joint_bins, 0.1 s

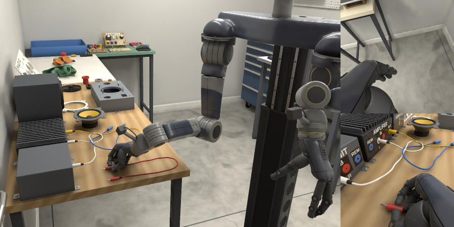R joints -19 15 15 86 -50 -88 122, 507 -315 2, 53 -18 -83, -34 -94 -1, 0, tips 18 34 107, 20 56 109, 6 43 70, -10 40 63, -21 39 56. L joints 75 86 -91 132 -119 97 -34, 376 279 162, 29 -34 -89, -13 -94 31, 96, tips 15 12 123, 21 -106 124, 4 -106 125, -13 -107 122, -28 -104 102. Torso joints 627. Base. Camera 1023 516 613, -65 -66 -38, -72 69 3

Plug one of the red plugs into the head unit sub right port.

133 135 132 132 136 127 117 0 128 127 128 128 129 129 128 128 128 128 128 128 128 128 127 128 128 128 128 128 128 128 255 128 128 128 128 128 128 128 128 128 128 128 128 128 128 128 128 128 128 128
